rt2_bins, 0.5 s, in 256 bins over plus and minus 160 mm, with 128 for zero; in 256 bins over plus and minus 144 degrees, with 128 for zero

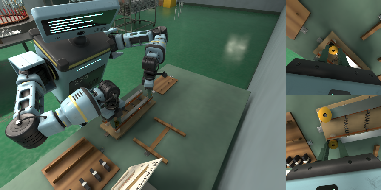R 464 -116 79, 0 0 -100, 0 100 0, 29. L 464 164 80, 0 0 -100, 52 -86 0, 28. Base. Camera 881 -410 674, -48 59 -65, 79 62 -2

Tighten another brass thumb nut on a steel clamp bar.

0 128 128 128 128 128 74 196 129 128 128 128 128 74 196 128 128 128
